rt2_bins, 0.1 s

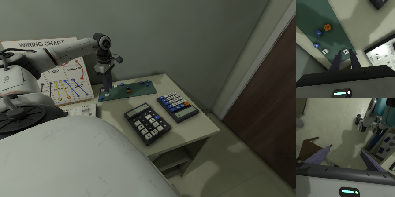R 300 -410 325, 0 0 -100, 0 100 0, 128. L 301 624 66, -9 9 -99, -75 -66 1, 30. Base. Head 49 40. Camera 126 64 437, 51 57 -64, 75 -66 0

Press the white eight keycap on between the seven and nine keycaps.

0 128 128 128 128 128 128 0 125 144 125 129 129 137 195 128 128 128 128 128
